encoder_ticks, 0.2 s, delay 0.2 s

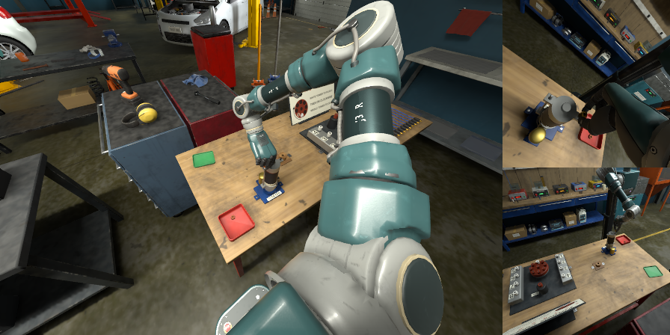R joints -54 132 20 92 -47 85 19, 410 -351 1066, 2 1 -100, -100 8 -2, 1, tips 16 35 124, 16 58 126, 7 45 63, -10 43 56, -22 42 50. Torso joints 832. Base. Head -38 50. Camera 115 -53 1549, 50 -39 -77, -62 -79 0
1436,3555,2279,3097,1513,3018,2260,1,16,35,124,16,58,126,7,45,63,-10,43,56,-22,42,50,832,0,0,2048,1615,2617

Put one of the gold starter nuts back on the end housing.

1426,3560,2280,3091,1514,3018,2258,0,18,52,118,19,42,120,7,45,63,-10,43,55,-21,41,51,832,0,0,2048,1617,2617
